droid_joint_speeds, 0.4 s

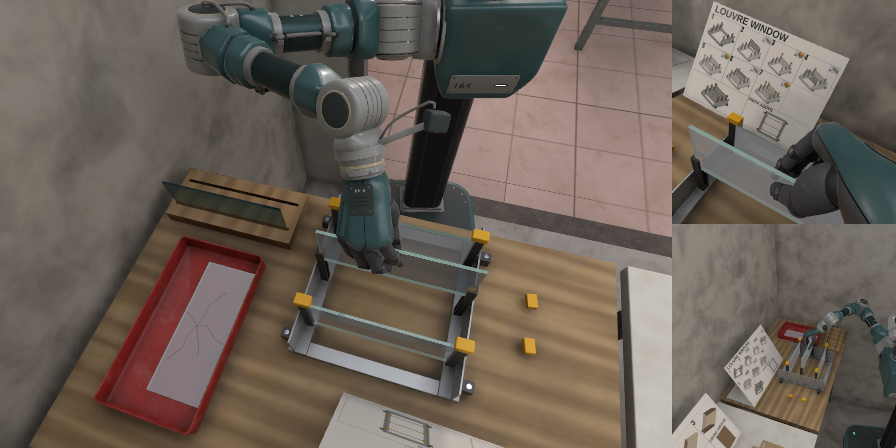R joints 122 67 -103 121 -100 64 -106, 517 -163 193, 10 33 -94, 99 -15 5, 0, tips 15 38 124, 21 54 126, 4 53 125, -12 52 121, -27 51 109. Torso joints 591. Camera 766 -203 731, -48 -8 -87, -6 100 -6

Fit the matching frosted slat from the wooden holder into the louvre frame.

[-0.22, 0.09, -0.08, 0.11, -0.28, -0.19, 0.12, 1.00, 0.000, 0.000, 0.000, 0.000, 0.000, 0.000, 0.000, 0.000, 0.000, 0.000, 0.000, 0.000, 0.000, 0.000, 0.000, 0.000]
